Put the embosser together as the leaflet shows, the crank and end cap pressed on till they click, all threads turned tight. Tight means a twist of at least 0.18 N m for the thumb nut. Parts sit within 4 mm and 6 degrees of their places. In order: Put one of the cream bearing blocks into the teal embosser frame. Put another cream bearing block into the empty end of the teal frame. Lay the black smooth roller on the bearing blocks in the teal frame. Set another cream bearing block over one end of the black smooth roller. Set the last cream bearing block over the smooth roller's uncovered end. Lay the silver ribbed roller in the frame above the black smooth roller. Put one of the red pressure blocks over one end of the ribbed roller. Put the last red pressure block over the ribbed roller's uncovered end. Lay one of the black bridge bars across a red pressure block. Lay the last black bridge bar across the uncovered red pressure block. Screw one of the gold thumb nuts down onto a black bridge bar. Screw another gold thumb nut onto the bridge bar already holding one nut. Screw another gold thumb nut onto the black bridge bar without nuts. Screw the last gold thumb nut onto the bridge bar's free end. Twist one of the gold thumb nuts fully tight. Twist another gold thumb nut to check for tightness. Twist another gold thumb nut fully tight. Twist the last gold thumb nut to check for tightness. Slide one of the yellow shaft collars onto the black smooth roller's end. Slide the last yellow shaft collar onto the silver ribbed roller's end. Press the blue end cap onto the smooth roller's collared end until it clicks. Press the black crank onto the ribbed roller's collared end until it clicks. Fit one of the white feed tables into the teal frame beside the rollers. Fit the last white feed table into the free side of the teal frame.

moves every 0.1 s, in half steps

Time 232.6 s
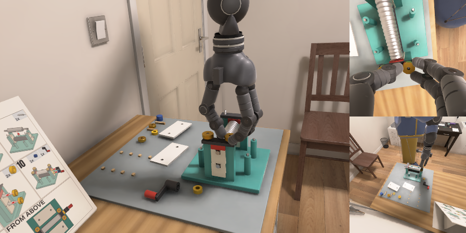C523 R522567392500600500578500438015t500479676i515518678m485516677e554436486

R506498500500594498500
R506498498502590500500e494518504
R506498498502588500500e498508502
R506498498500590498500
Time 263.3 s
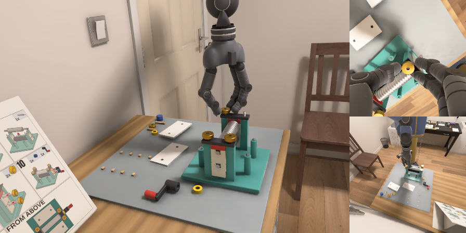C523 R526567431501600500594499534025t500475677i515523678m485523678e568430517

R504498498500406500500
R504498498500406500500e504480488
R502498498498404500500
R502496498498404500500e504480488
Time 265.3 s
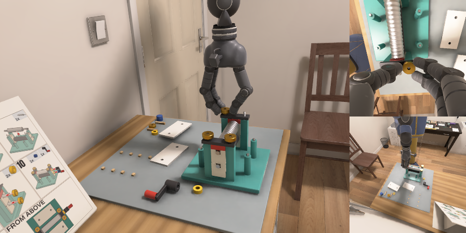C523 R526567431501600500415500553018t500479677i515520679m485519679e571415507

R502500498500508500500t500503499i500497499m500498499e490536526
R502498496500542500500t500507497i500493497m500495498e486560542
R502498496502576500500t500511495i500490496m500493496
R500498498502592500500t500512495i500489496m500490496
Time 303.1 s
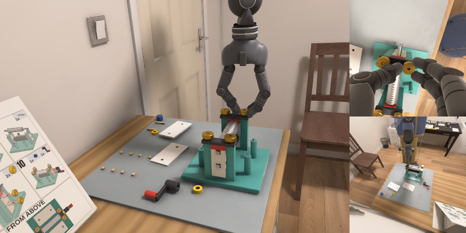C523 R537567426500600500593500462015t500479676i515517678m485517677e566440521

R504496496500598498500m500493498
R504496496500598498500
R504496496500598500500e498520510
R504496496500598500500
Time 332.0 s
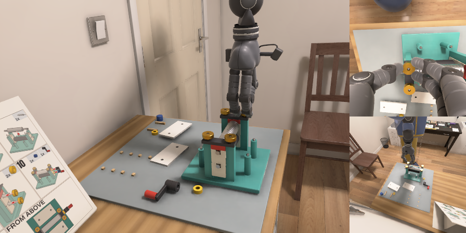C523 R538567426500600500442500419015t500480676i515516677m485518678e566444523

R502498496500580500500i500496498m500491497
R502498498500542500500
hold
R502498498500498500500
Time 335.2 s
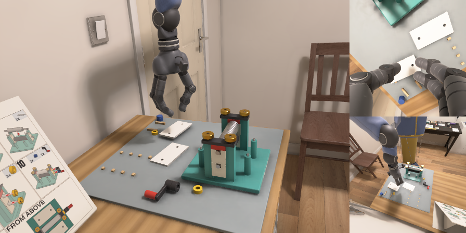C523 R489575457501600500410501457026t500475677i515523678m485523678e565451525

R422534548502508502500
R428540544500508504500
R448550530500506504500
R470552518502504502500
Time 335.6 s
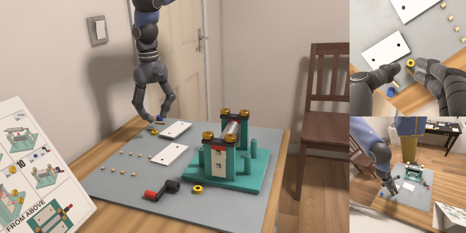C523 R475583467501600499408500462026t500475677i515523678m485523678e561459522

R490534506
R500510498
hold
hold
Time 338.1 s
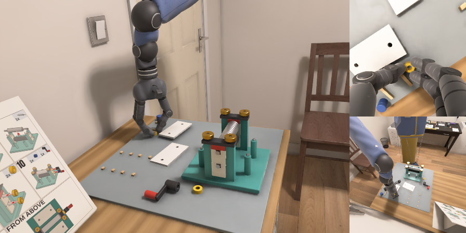C523 R471596467499600500408499462008t500484677i515514678m485515678e558466519

R486498474
R488498480
hold
hold
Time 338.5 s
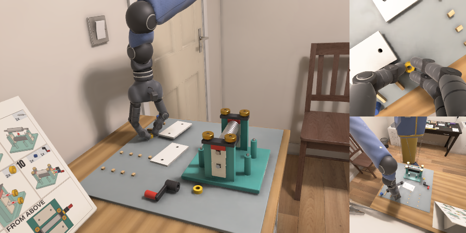C523 R469596463500600500408500462008t500484677i515514678m485515678e556466515

hold
Rt500504498i500499499m500497498
Rt500499499i500502500m500501499
Rt500494500i500506500m500506500
Rt500493500i500507500m500507500
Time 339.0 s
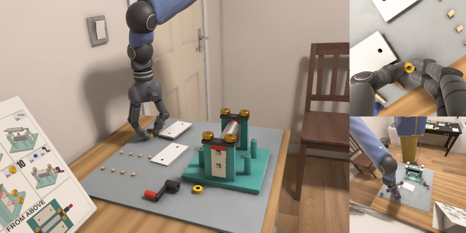C523 R469596463499600500408499462012t500482676i515516677m485517678e556467515

Rt500493501i500507501m500507501
Rt500496500m500503500
Ri500501500
Rt500499500
R502490496500498500500t500499500i500501500m500501500
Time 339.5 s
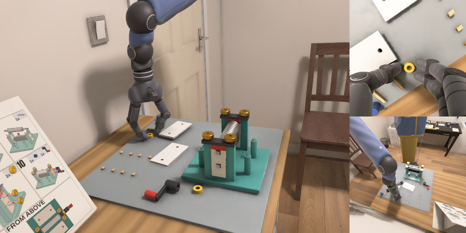C523 R469596463499600500408499462024t500476676i515522678m485522678e556467515

R506462492500490500500
R510434482500480500500e502458490
R518440462502466500500
R528464440502452500500
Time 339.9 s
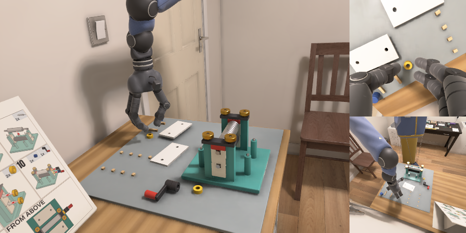C523 R470586459499600500414499448025t500475676i515523678m485523678e557458514

R536486422500446498500
R542494408500444498500e486482456
R546498402500442500500e484482450
R546498400500442500500e484484448
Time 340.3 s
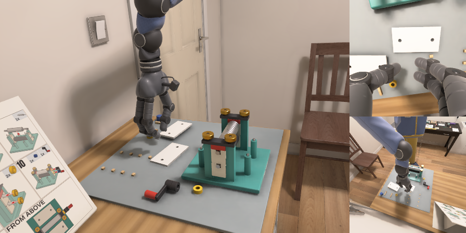C523 R478585440499600500443500418026t500475676i515523678m485523678e555453506

R546498402500444500500e484488446
R548498402500446498500e484490442
R546498402500446498500e486490442
R544498400498444500500e486488436
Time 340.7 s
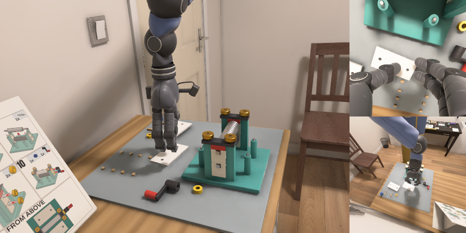C523 R487585422499600501477500403026t500475676i515523678m485523678e551449493

R546498402498444500500e488486436
R546496402500444498500e488488430
R546498404500444498500e488492424
R542502408500446500500e492492430
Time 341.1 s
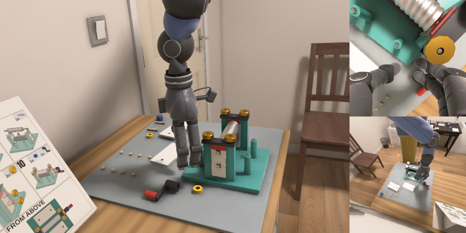C523 R497585398500600500525500403026t500475676i515523678m485523678e549445478

R532512430498454500500e492502444
R522520456498466500500
R510516482498482500500
hold
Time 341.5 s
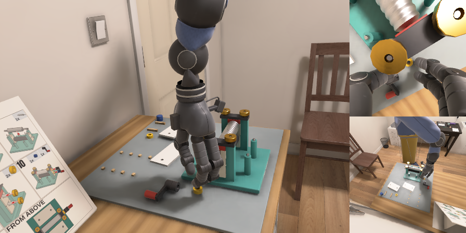C523 R502589387500600500549500413026t500475676i515523678m485523678e548445469

hold
hold
R504524496502500502500t500504500i500496500m500496500
R504548496i500495500m500495500
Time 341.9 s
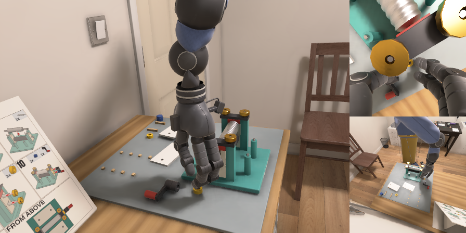C523 R502589387500600499549500413025t500475676i515523678m485523678e547446469

R502538496t500504500i500495500m500495500
R500510498t500504500i500495500m500495500
Rt500504500i500495500m500495500
R504496500t500504500i500495500m500495500
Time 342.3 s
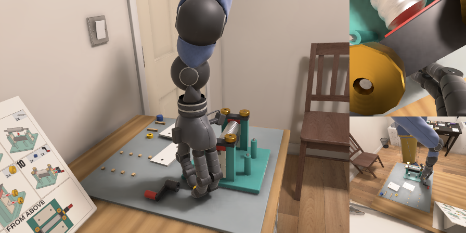C523 R502596387499600500550501413014t500480676i515517678m485517678e546450468

Rt500499500i500500499m500495500
Ri500500499m500495500
Rm500495500
Rm500494500
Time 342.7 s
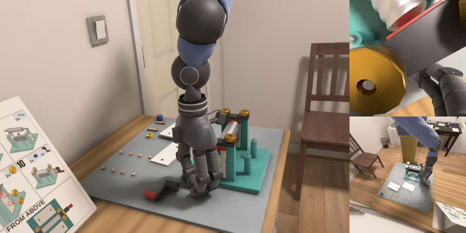C523 R502596387499600500550501413012t500479677i515516678m485511678e546450468

Rt500503499i500499500m500499499
Rt500504499i500498500m500499499
hold
Rt500504499i500497499m500498499
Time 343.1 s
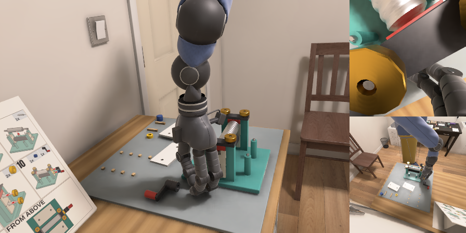C523 R502596387499600500550501413009t500481676i515516678m485509678e546450468

Ri500496499
Rt500504499m500497499
Ri500495498m500498499
R500498496t500505498
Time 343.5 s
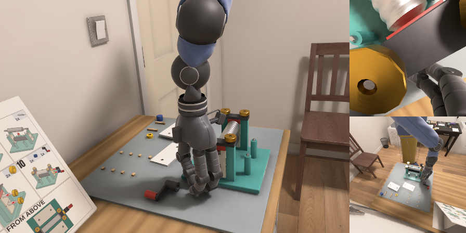C523 R502596387499600500550501413007t500482676i515516678m485508677e546450468

R494498488i500495498
R488498478
R486498474t500504499
R488498474e498504470
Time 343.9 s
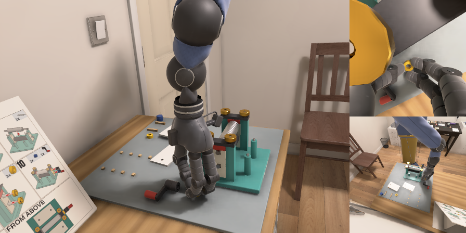C523 R499596384499600500549500413005t500483676i515515677m485507677e546451465

R492498484e498504478
hold
Rm500499500
hold
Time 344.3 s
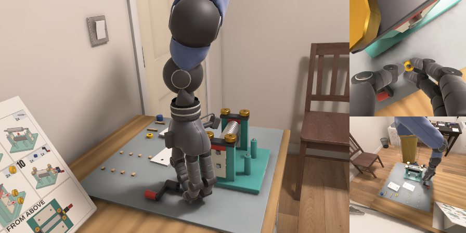C523 R498596382499600500549501413005t500483676i515515677m485507677e546451462

Ri500497499
Rt500501500i500499500m500503501
Rt500496500i500504500m500510501
Rt500494500i500507500m500514501
Rt500493501m500513501
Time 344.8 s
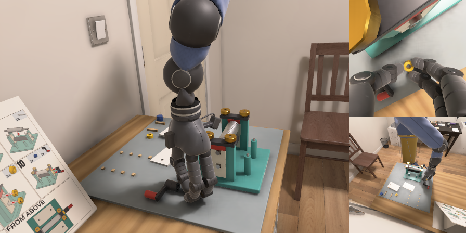C523 R498596382499600500550501413013t500480676i515518677m485515678e546451462

Rt500496501i500505501
Rm500503500
Ri500501500
hold
R502494498
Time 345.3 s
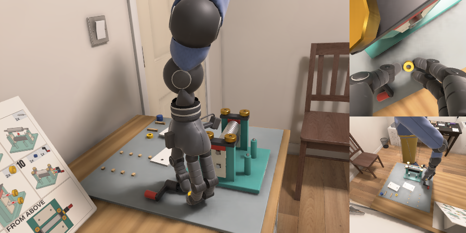C523 R498596382499600500550501413023t500476677i515522678m485522678e546451462

R502474498
R502456498
R502466498
R502486500
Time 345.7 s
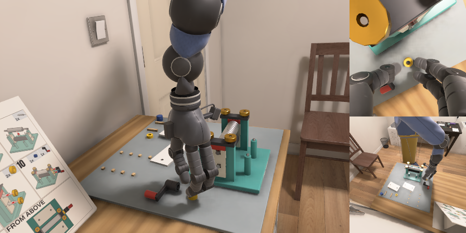C523 R498590382499600500550500413023t500476677i515522678m485522678e547447464

hold
hold
hold
hold
Rt500497501i500503501m500504501
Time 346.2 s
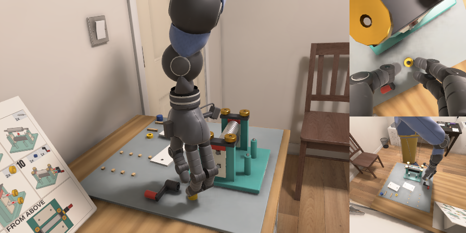C523 R498590382499600500550500413023t500476677i515522678m485522678e547447464

Rt500480505i500519505m500520505
Rt500460506i500537506m500541506
Rt500444500i500556500m500558500
Rt500454495i500550495m500544496
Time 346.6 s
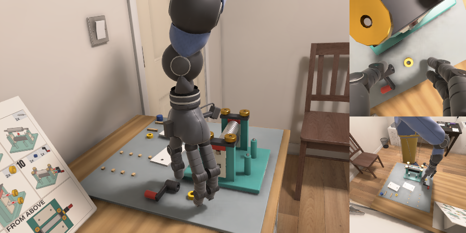C523 R498590382499600500549501413100t500438683i515559684m485561684e547447464

Rm500529493
Rt500486495m500513496
Rt500493498
hold
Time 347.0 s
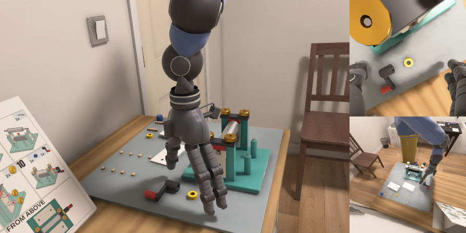C523 R498590382499600500550501413152t500408677i515590678m485590678e547447464

Rt500499500
R502484498t500510500i500492500m500491500
R502460498t500513500i500488500m500488500
R502442498t500511500i500489500m500489500e510466500
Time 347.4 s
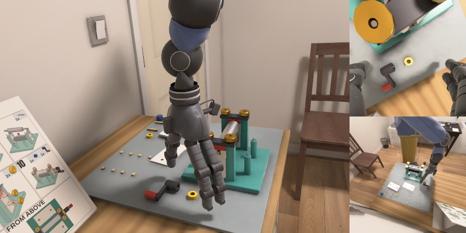C523 R498587382499600500549501413144t500416677i515582679m485582679e547445464

R502438498t500509499i500489499m500489499
R506438498t500507500i500489500m500489500
R512442502500502498500t500507500i500489500m500489500
R522446508500504500500t500506500i500488500m500488500
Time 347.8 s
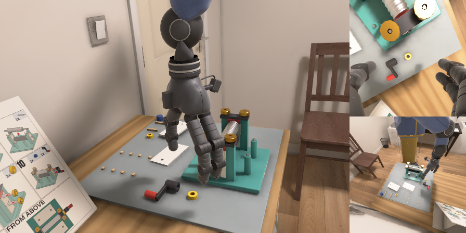C523 R499574382499600500549500413120t500426677i515568678m485569678e550436467

R534454512500504500500t500507500i500489500m500488500
R544462516500504498500t500507500i500489500m500488500e514472526
R552472518502504498500t500508500i500488500m500488500
R554478520502504498500t500509500i500488500m500488499
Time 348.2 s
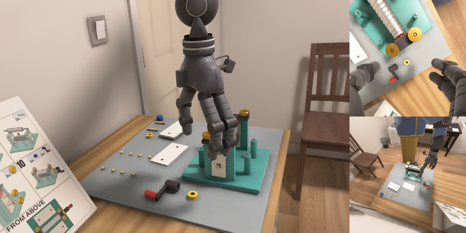C523 R508566386499600500546500411097t500435677i515554678m485554678e554429473

R554484520500504498500t500509500i500488494m500488493
R554488522500504498500t500510500i500488488m500488488
R554490520500504498500t500509500i500487483m500488484
R542492514t500509499i500489488m500489489
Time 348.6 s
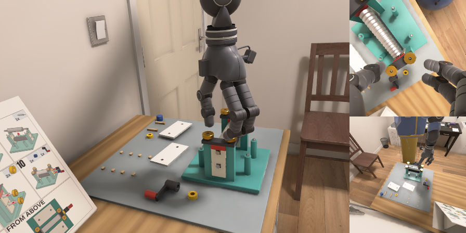C523 R519563391500600500543500410068t500447677i515537666m485537666e556427482

R522494506500502500500t500511491i500490494m500490494
Rt500512486i500491498m500491498
Rt500512484i500494499m500494499
Rt500511490
